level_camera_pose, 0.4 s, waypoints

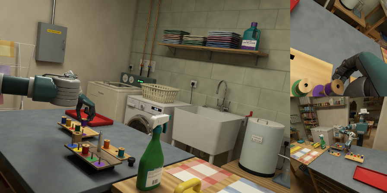R -261 342 1214, 0 100 -1, 86 1 50, 21, tips 15 29 124, 23 65 125, 6 65 125, -10 43 57, -22 42 52. Base. Camera 454, 2 15 99, 99 -15 0
R435585553500600499586501550021t500500500i500500500m500500500r500500500l500500500 B500500500

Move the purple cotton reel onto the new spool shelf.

R435587553500600499586500550007t499505499i500498500m500496499r499500499l501500500
